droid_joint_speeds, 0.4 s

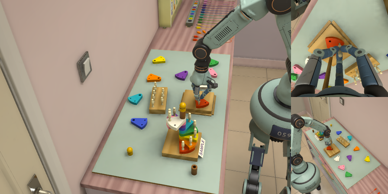R joints 84 19 120 16 40 -23, 22 -412 94, 0 -1 -100, 29 -96 1, 5, tips 0 -9 146, 10 5 146, -10 6 146. Torso joints 205. Base. Camera 1140 -315 978, -75 -24 -62, -25 96 -7

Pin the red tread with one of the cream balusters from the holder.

[-0.01, 0.06, 0.02, 0.03, -0.08, -0.02, 1.00, 0.000, 0.000, 0.000, 0.000, 0.000, 0.000, 0.000, 0.000, 0.000, 0.000, 0.000, 0.000, 0.000]
